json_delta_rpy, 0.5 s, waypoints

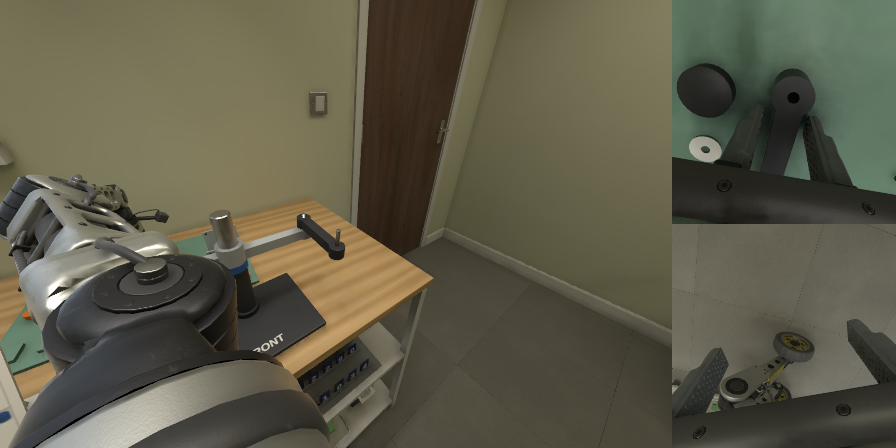R 100 -499 723, 0 0 -100, -87 -50 0, 110. L -71 779 806, 0 0 -100, -12 -99 0, 38. Base. Head 55 30. Camera 92 74 1226, 50 71 -50, 82 -57 0

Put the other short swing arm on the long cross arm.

{"left": {"position": {"x": 0.2, "y": 0.6, "z": -2.4}, "rotation": {"roll": 0.0, "pitch": 0.0, "yaw": -0.5}, "grip": 0.00}}
